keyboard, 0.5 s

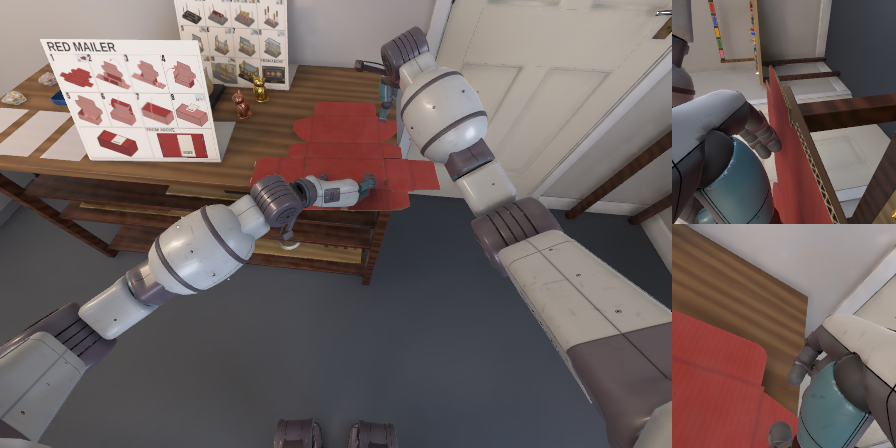R 153 503 748, -2 100 2, 24 -1 97, 28, tips 24 23 133, 25 90 134, 9 54 93. L 26 552 495, 16 51 85, -99 8 13, 97, tips 12 2 152, 24 -115 154, 6 -116 154. Base. Camera 1345, 0 84 54, 100 0 0

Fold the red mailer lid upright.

R> d1 f47 w4 k12 q7 j4 L> x2
